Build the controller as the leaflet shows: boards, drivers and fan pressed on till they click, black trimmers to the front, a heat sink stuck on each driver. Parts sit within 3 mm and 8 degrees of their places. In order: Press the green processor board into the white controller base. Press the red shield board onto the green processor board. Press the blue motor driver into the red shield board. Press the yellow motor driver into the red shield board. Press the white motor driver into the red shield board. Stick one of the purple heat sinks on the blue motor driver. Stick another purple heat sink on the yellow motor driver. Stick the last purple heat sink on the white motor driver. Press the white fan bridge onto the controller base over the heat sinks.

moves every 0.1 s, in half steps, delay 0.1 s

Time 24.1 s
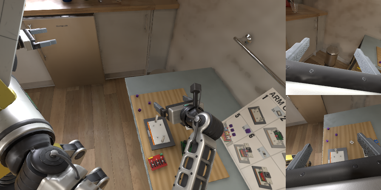C550 R535628346476558578596501529110e516615241 L392620441576514564564504423110e334668363

R552532463483516493500e493470480
R552532459485516494500e490474477
R549532455486518497500e491474479
R545526454487518499500e491480481
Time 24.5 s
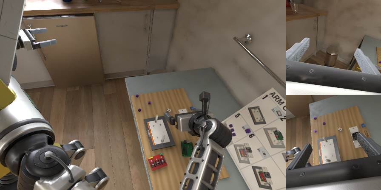C550 R547635337488568572599500517110e514609237 L392620441576514564564504423110e334668363

R541524454489516500500e491486481
R535522456490514498500e492488484
R532520459492512499500e492490484
R528518464494512500500e491492485
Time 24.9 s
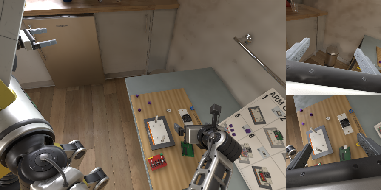C550 R555640327497574568600500505110e512606233 L392620441576514564564504423110e334668363

R521514470494510498500e493494486
R516512476496508498500e494496489
R511508483497506501500e497498492
R506504490e500498496
